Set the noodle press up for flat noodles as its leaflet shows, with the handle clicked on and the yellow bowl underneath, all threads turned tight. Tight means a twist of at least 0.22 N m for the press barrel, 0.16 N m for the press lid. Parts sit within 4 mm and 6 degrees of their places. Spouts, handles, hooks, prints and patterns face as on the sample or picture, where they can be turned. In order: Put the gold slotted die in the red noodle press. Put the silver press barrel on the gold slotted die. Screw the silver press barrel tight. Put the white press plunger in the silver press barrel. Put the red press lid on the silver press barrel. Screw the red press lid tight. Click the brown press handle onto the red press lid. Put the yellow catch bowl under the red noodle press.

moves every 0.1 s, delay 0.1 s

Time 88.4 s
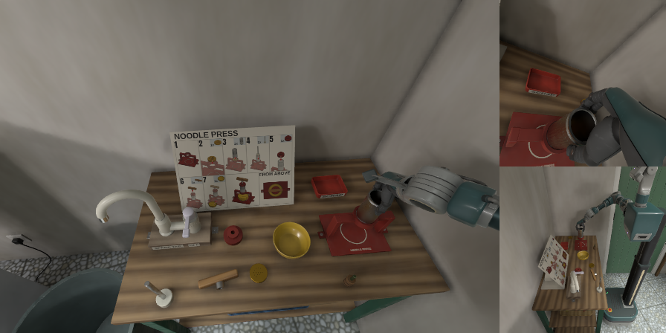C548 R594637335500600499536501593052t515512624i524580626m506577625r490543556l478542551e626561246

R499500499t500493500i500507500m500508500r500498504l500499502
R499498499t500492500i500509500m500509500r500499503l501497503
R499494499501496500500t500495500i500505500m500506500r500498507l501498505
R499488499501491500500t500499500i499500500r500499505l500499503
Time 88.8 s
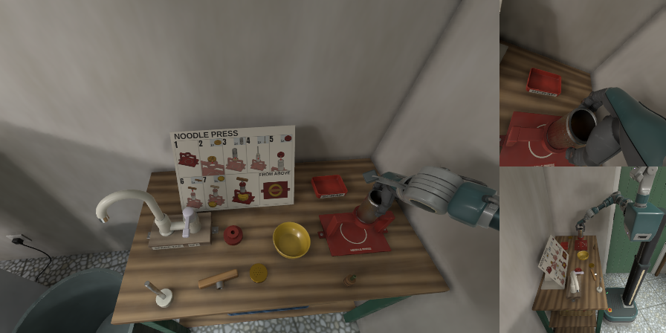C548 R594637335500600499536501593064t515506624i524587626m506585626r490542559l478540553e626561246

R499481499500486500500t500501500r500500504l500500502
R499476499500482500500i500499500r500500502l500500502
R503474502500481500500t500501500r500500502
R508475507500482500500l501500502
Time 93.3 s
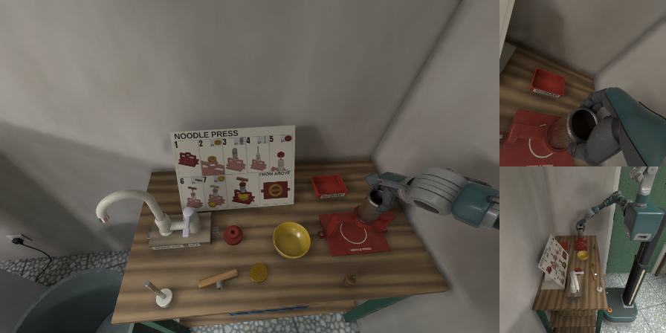C548 R594637335500600499529501596046t515516624i524578625m505576625r490542556l478542551e626560245

R499499499500503500500t505540487i498479496m500480494
R499498499500505500500t505538488i498480496m500481494
R500498499501507500500t505537489i498481496m500482494
R500499499501508500500t506536489
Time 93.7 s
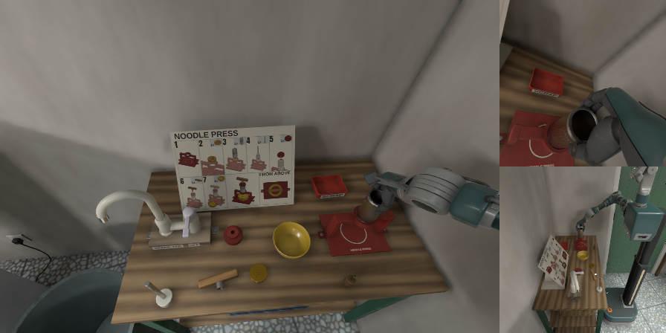C548 R594637335500600499533501594047t513516624i524578625m506576625r490543556l478542551e626560245

R500499499500508500500t507535490i497482496
Ri497483497
Rt510534491m499482495
Rt511534491
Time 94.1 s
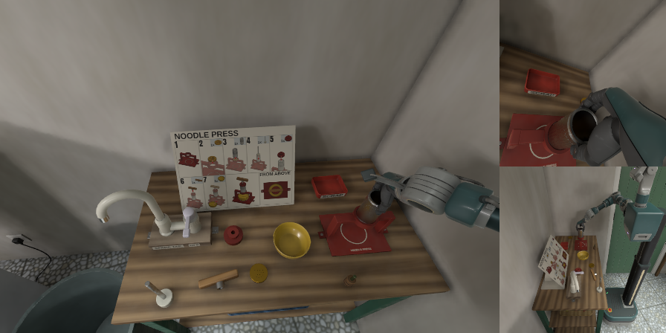C548 R594637335500600500540500592047t511515624i524578625m507576626r490543556l478542551e626561246

Rt512534491
Ri497484497
Rt506518498i498492499m499491498
R500499499500502499500t499500500i500499500m500499500
Rt500499500i500501500m500501500
R499499498500501500500t499499500i500502500m500502500
Rt500499500i500502500m500503500
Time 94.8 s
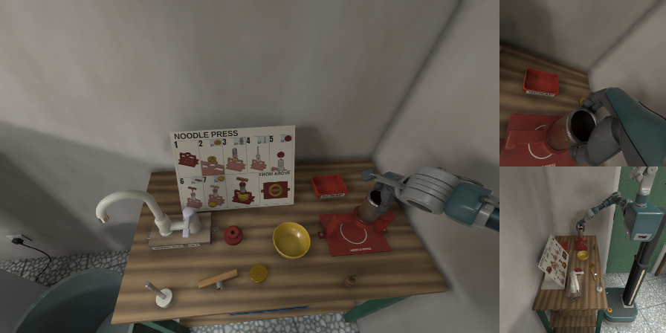C548 R594637335500600500541500591051t511512624i525579625m507577626r490543556l478542551e625562246

Rt500498500i500503500m500503500
R498493499t501493500i500508500m500508500r500500503l500499502
R498483499t503493500i499509500m500508500r500499504l501497503
R503471500t503496500i499505500r500498507l501498505
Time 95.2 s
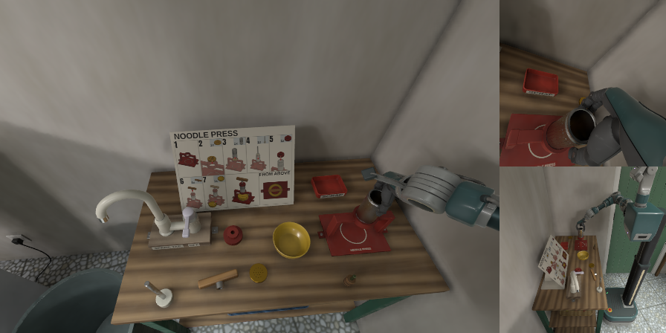C548 R594635335500600500541500591062t512508624i525585626m507584626r490542558l478541552e625561246

R510465502i499500500l500499503
R523469504t501501500r500500503l500500502
R535479508r500500502l500500502
R537488508r500500502
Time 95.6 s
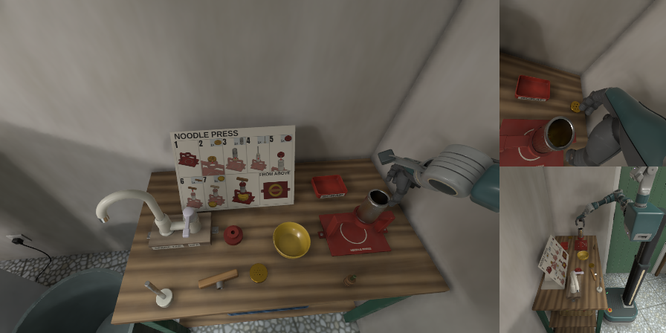C548 R600623337500600500541500591066t514506624i523587626m507587626r490541563l478539557e626556243

R531493507r500500502l501500502
R518496503r500500502l501500502
R507497501
hold
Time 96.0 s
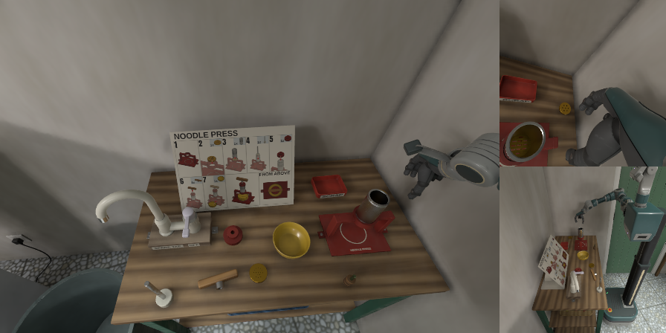C548 R611621339500600499541501591066t514506624i523587626m507587626r490541566l479539559e626553240

R499499499
hold
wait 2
R487495497500496500500t501506500i500495500m500494500
R474491496500492500500t501511500i500489500m500489500
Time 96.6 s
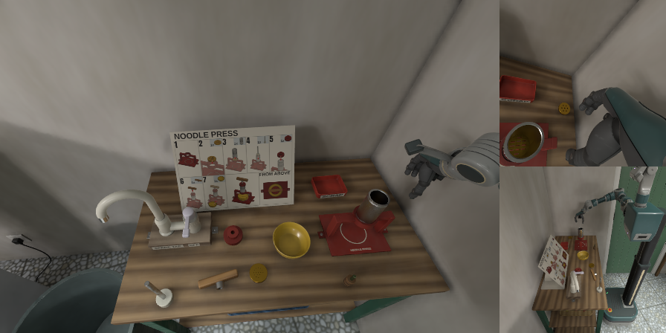C548 R611621339500600500541500591066t514507624i523587626m507587626r490541566l479539560e626553240

R458491494500487500500t500512500i500489500m500488500
R447495493500484500500t500511500i500488500m500487500
R440499492500481500500t500510500i500489500m500489500
R439501492500480500500t500508500i500494500m500494500
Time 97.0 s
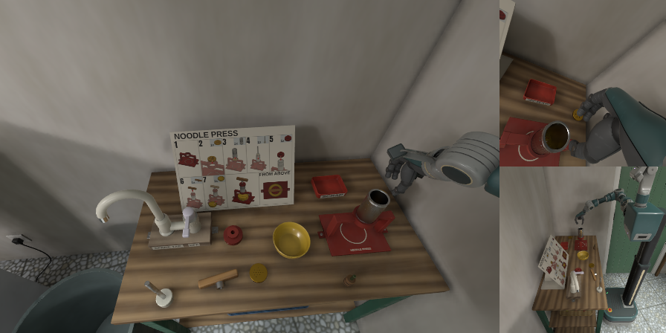C548 R594618337500600499523501597036t515521624i523572626m507572626r490541566l479539560e626554241

R439502491500480500500t500503500i500496500m500497500
R439503491500480500500t500499500
R439504491501480500500t500505499i500495499m500496499r500500499l500500499
R439505492501480501500t500502500i500499500m500499500r500499500l500501500e493523524
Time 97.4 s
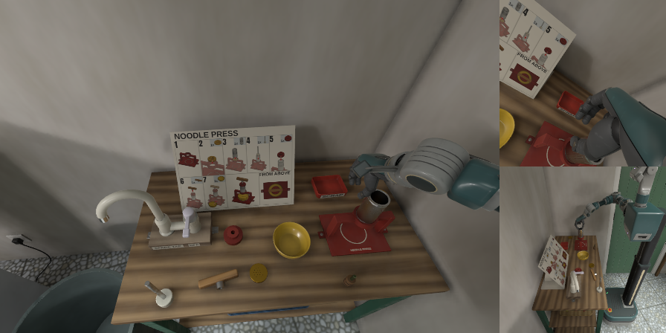C548 R570620335501600499495501600027t515525624i523567626m507567626r490541566l479539560e625561247

R439506492500480501500l500500501e491525527
R439506492500480500500m500501500l500500501e488525531
R439507490500480500500e484528532
R440506490500479500500
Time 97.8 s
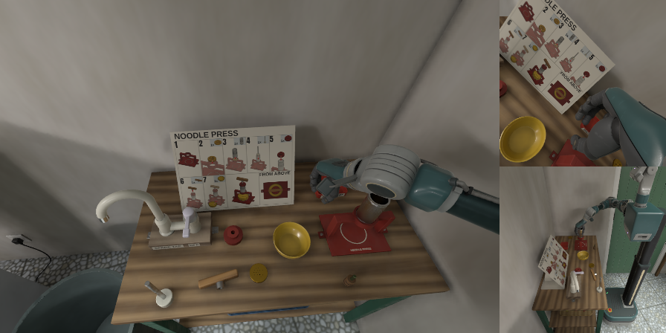C548 R546622332501600500468500595024t515527624i523566626m507566626r490540566l479539560e621572259

R440508488500479500500
R441508487500480500500
R441508484500481501500
R442507481500482501500
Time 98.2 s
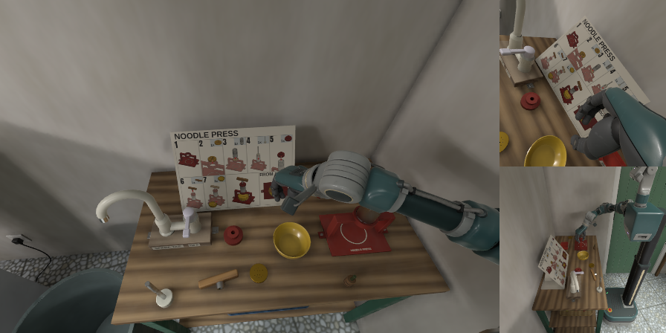C548 R523626327501600499442501582024t515527625i523566626m507566625r490540566l479539560e612584272

R443507477501484501500
R445506474501486500500
R446506472500487500500e463520526
R446506471500488500500e460519525
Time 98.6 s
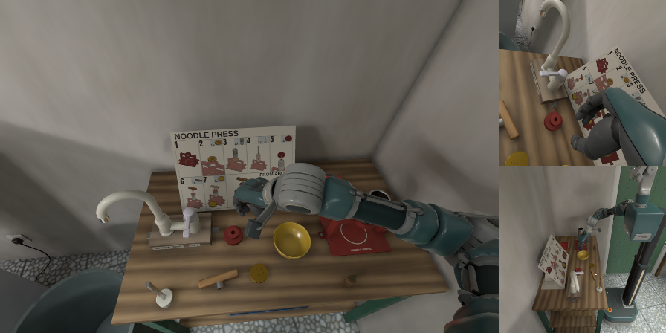C548 R500629319501600500426500567024t515527625i523566626m507566625r490540566l479539560e599594284

R446506471500489500500e457519523
R446505470500489500500
R447505469500489500500
R448506469500489500500
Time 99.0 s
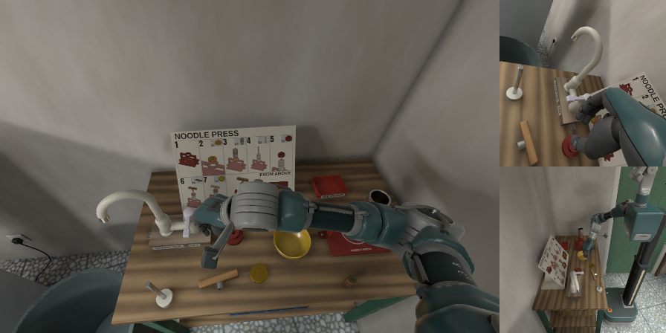C548 R479631307501600500416501554024t515527625i523566626m507566625r490540566l479539560e581602294

R448507469500490501500
R448508469500490501500
R449510470500491500500
R453512472500492500500
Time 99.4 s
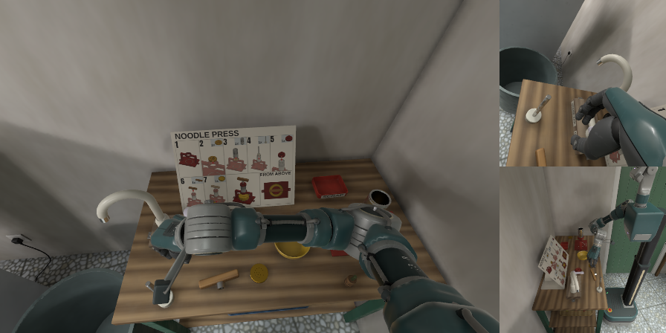C548 R459635295501600500409501542024t515527625i523566626m507566625r490540566l479539560e561609298

R464513478500494500500
R477512485500496501500e481504498
R489507493501498501500
R496503497
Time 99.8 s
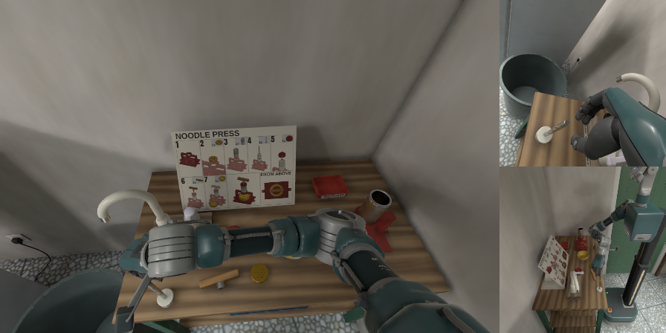C548 R446640288501600500406501535024t515527625i523566626m507566625r490540566l479539560e547612298

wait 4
R500500499
hold
R500500499
R500500499
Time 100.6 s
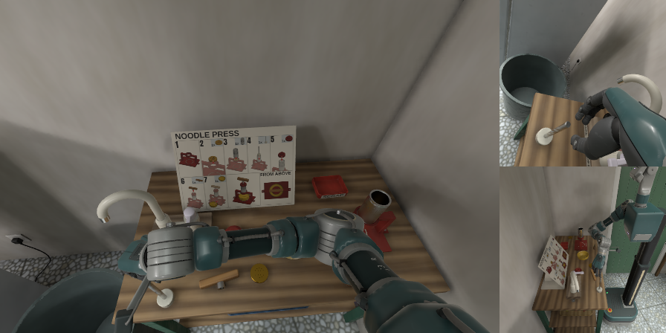C548 R446640288500600500406500535024t515527625i523566626m507566625r490540566l479539560e546612298

hold
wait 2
R495506496
R491512493
R492519493
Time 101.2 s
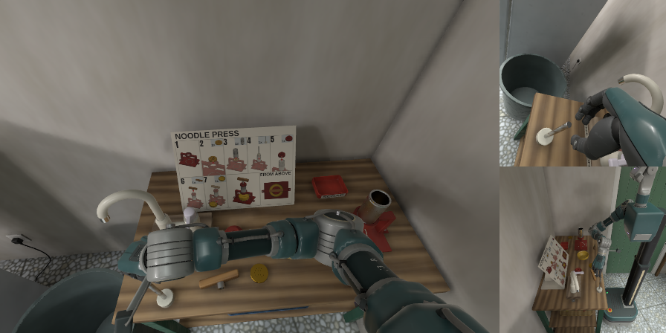C548 R445642287500600500406500535024t515527625i523566626m507566625r490540566l479539560e546613297

R496521497t500504500i500496500m500497500
R499520499t500506500i500494500m500495500
R500515499i500494500m500495500
R500508499t500505500i500494500m500495500
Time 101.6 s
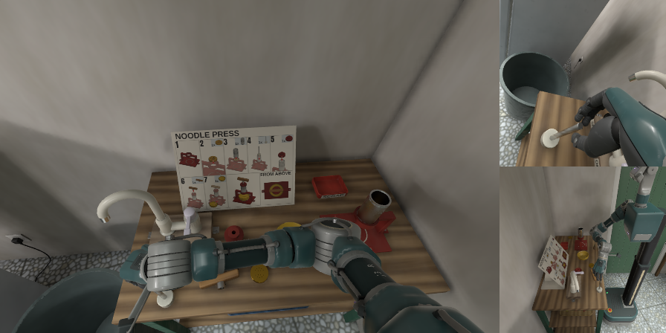C548 R443649286500600500406500534015t515531625i524561626m507562625r490540566l479539560e545616295

R499503499t500505500i500494500m500495500
Rt500505500i500493500m500494500
R499500499500499500500t500501500i500498499m500494500
Rm500494500
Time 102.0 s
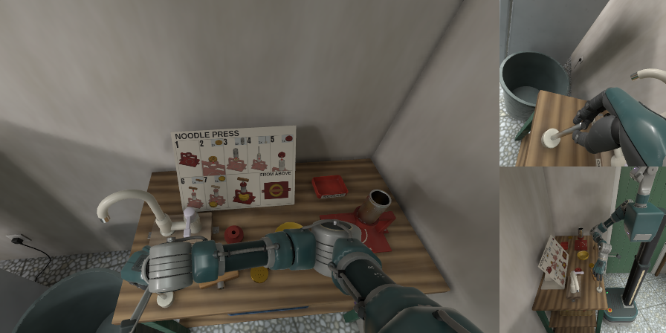C548 R443651286500600500406500534006t515535625i524557627m507556626r490540566l479539560e546617294

R500500499500500500500t501505498i499494498m500499499l500500499
Rt501510497i499492498m499499498r500501498l500500498
Rt501511497m499499498r500500497l501500497
Rr500500497
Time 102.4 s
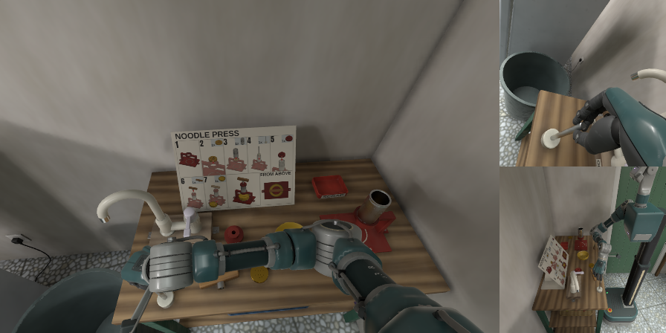C548 R444651286500600500406500534003t514536624i525555626m506553624r490540565l478539559e546617294

Ri498493498r500500497l501501497
Rt503508498i498492498r500500497
R500499500r500500497l500500498
R501498500r500500497l500500498
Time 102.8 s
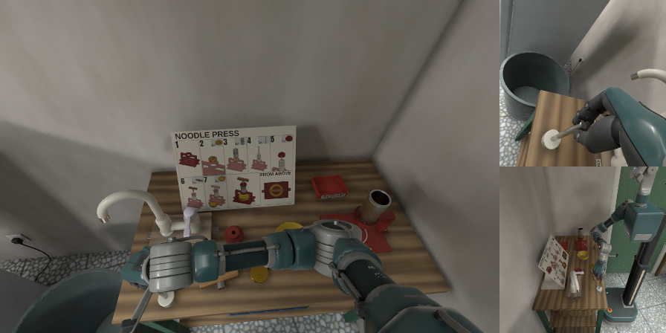C548 R443651286500600500406500534002t513537624i525555627m506552624r490540561l479540555e546617294

R504496502
R507493503t504509497i497492497r500501498l500501498
R513489506500501500500
R519485509
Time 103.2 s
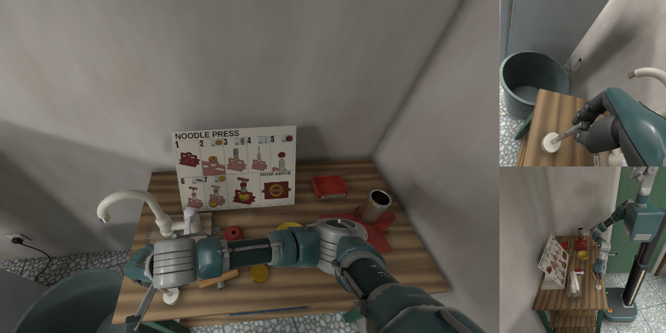C548 R446649287500600500406500534002t513537624i525555627m506552624r490541559l479540553e548616294

R526481513r500501498l500501499
R532478517500501499500t504510497i497491496
R538476520500502499500t505511497i497490496l500501499
R542475522t505512496m500499500r499501499e543477506
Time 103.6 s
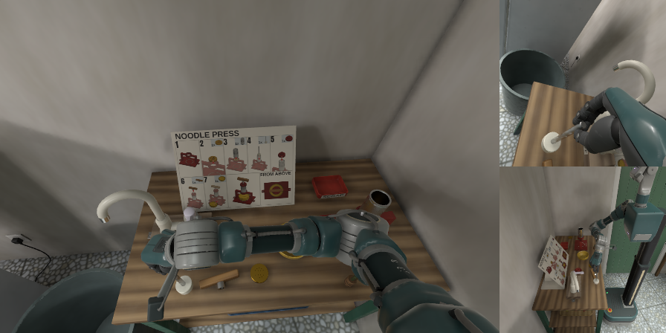C548 R457641293500600500407500536002t514537624i524555626m506552624r490542557l478542552e557612297

R545475523500502500500e548474502
R547475524500502500500r499501499e549472498
R548476524500503499500i497489496
R548477524500503499500
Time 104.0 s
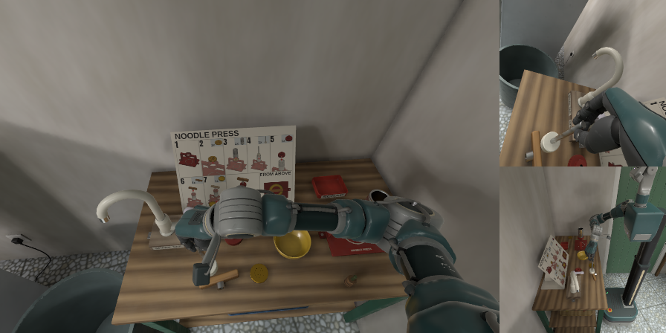C548 R475631303500600500408500539001t514537624i524556626m506552624r490542556l478542551e575602297

R548477523500504499500
R549477522500504500500
R550477521500505500500
R551478520500507499500
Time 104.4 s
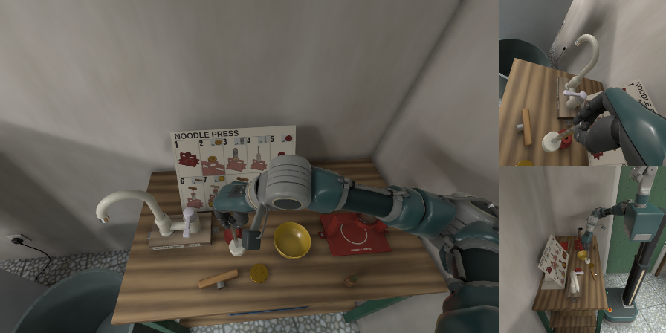C548 R495622312500600500410500544001t514537624i524556627m506552624r489543556l478542551e594591291

R551478518500508499500
R552478516500509499500
R553478515500510500500
R553478513500511500500
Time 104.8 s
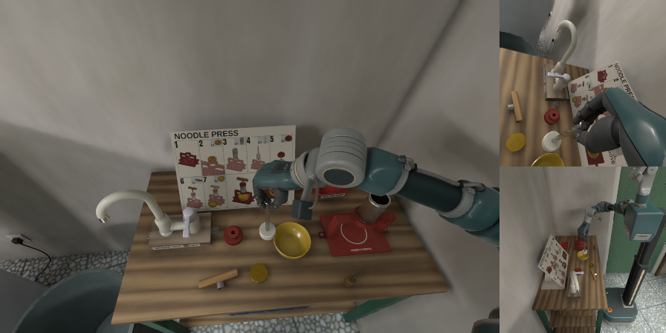C548 R516613320500600500416500554001t514537624i524556627m506552624r489543556l478542551e610580279

R554479512500512500500
R554480511499512499500
R554480511499512499500
R554480511500512499500
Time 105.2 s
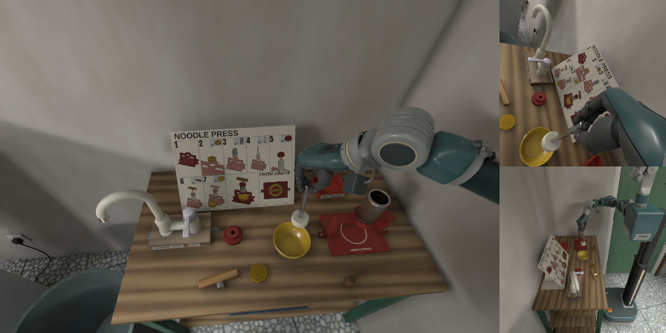C548 R538604325500600500425500567001t514538624i524556627m506552624r489543556l478542551e620569263

R555480511500512499500
R555481511500512500500m500501500r500501500
R554482511500512500500
R554483511500512499500
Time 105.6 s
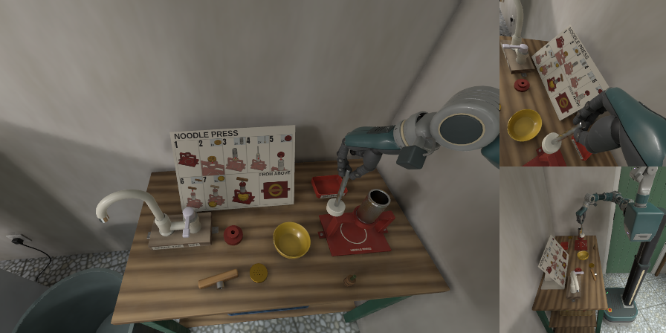C548 R561597330500600500438500578002t514538624i524556627m506552624r490543556l478542551e625559249

R551485510500511499500
R547487510500510500500
R541490508500509500500
R535493507500508499500
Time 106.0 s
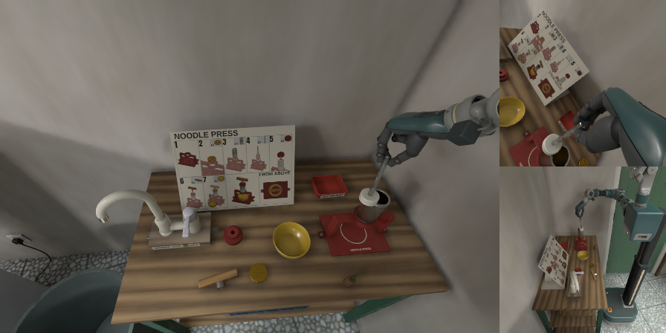C548 R581591334500600500450500587002t514538624i524556627m506553624r490543556l478542551e626554241

R527495505500506499500
R519497503500504499500
R512498502500503500500
R506499500
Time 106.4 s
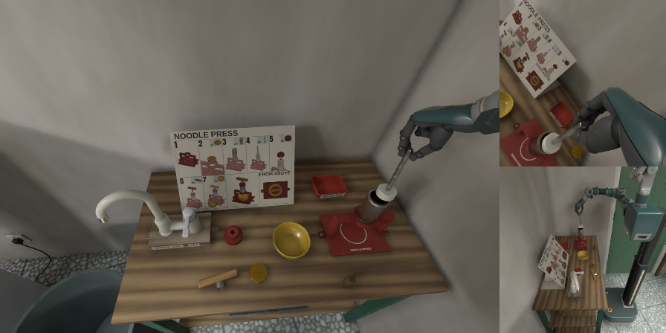C548 R592590336500600499457501590002t514538624i524556627m506553624r490543556l478542551e626552238

R502499500
hold
hold
hold
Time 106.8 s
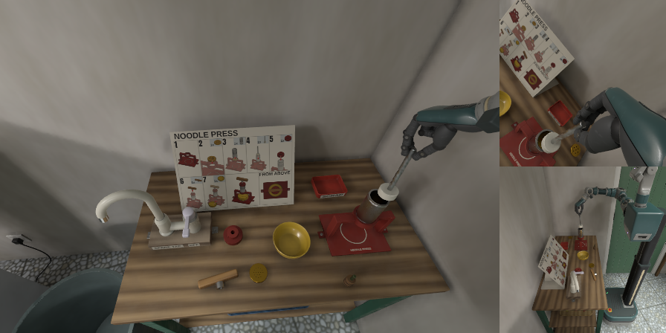C548 R593590337500600499458500591002t514538624i524556627m506553624r490543556l478542551e626552238

hold
hold
R498498498
hold
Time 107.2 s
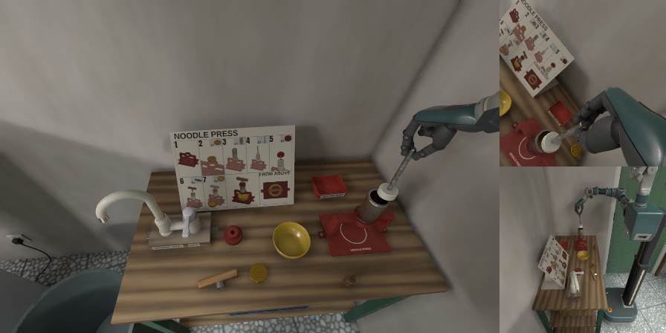C548 R593590337500600499458500591002t514538624i524556627m506553624r490543556l478542551e626552238

hold
hold
R499501499501500500500
R500502499501500501500
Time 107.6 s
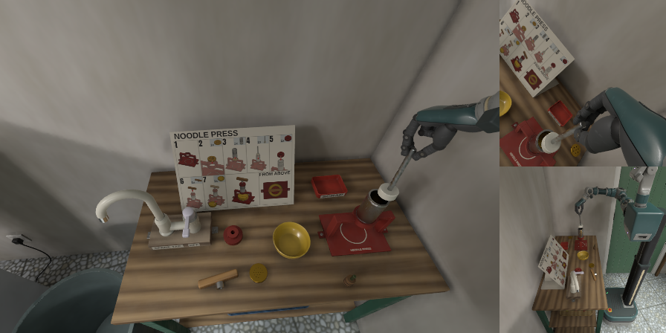C548 R593590337500600500458500591002t514538624i524556627m506553624r490543556l478542551e626552238

R500504498501500503500
R501505499502501504500
R502506499502500504500
R502506499502500504500e501502495
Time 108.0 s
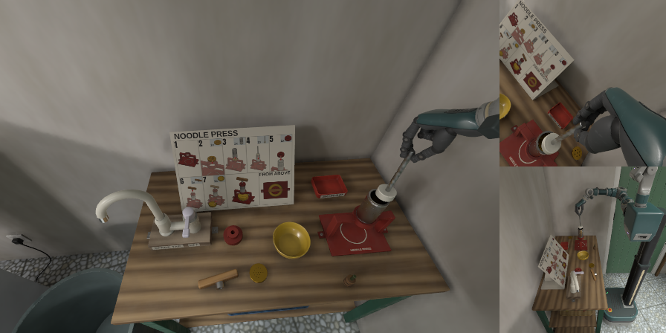C548 R594592337496600502458497591002t514538624i524556627m506553624r490543556l478542551e626551236

R500504499501500503500e500502496
R499502499501500502500
R499502498
hold
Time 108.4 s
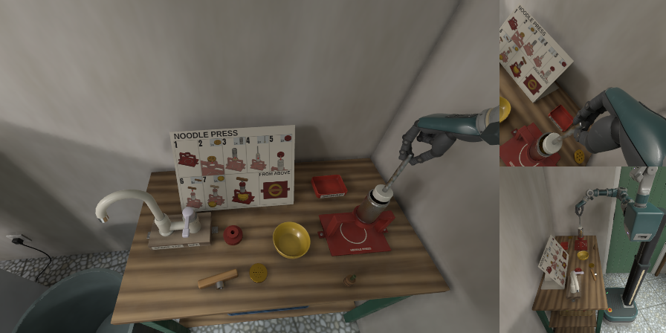C548 R594594337492600503458494591002t514538624i524556627m506553624r490543556l478542551e626551235

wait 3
R498500499
R497502499
R496503498
R496504498
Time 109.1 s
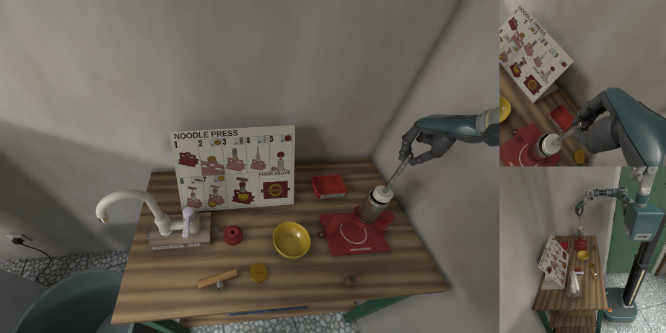C548 R594594337492600503458494591001t514538624i524556627m506553624r490543556l478542551e626551235

R497505498
R498506499
R498506499
hold
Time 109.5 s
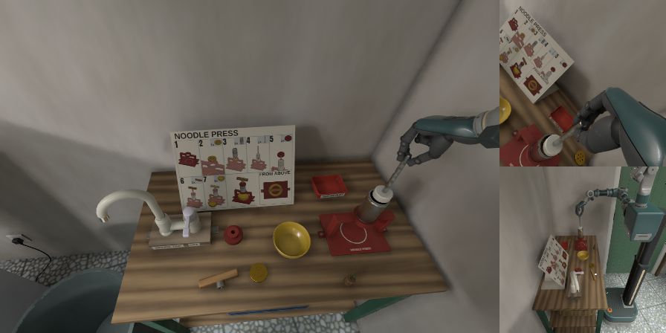C548 R593595337492600504458493591001t514538624i524556627m506553624r490543556l478542551e627551235

R499505499499500500500
hold
hold
R499503499
R499500499
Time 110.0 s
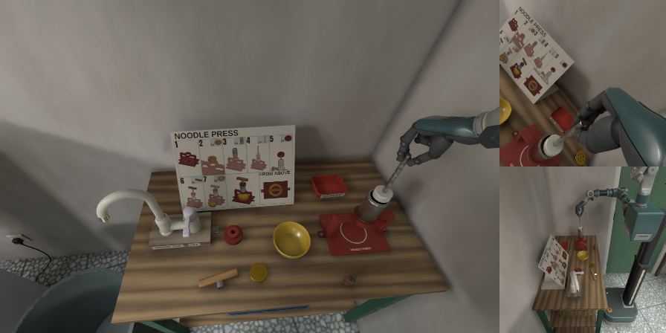C548 R593595337491600504458493591001t514538624i524556627m506553624r490543556l478542551e627551235

R499496500
R498491500
R498487499
R498485498
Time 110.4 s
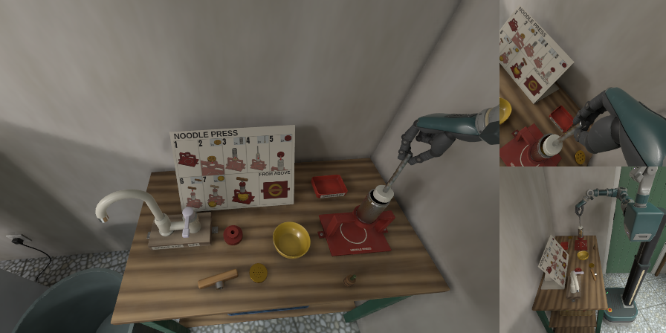C548 R593593336492600503458494591002t514538624i524556627m506553624r490543556l478542551e626551235

R498488498
R498491499
hold
hold
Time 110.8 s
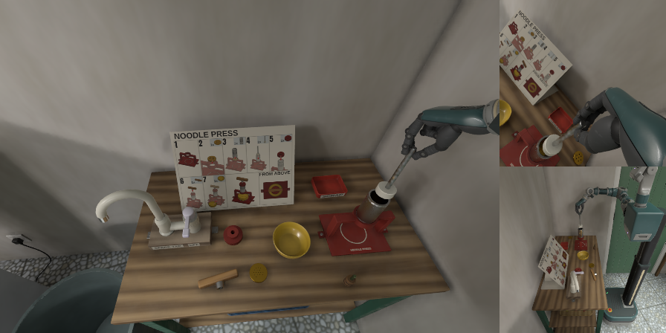C548 R593589336492600503458494591002t514538624i524556627m506553624r490543556l478542551e626551235

hold
R499500498
R498502498
R498504498
